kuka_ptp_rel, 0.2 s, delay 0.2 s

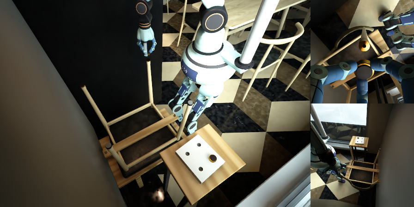R joints 34 13 138 9 24 -159, 256 -178 161, 0 0 -100, -45 89 0, 25, tips 0 -18 146, 20 11 146, -18 11 146. Torso joints 300. Base. Camera 619 564 740, -29 -53 -79, -86 51 -2

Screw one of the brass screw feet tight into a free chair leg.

PTP_REL {A1 0.21, A2 0.08, A3 0.12, A4 0.11, A5 -0.20, A6 -0.33}
GRIP(10.6)
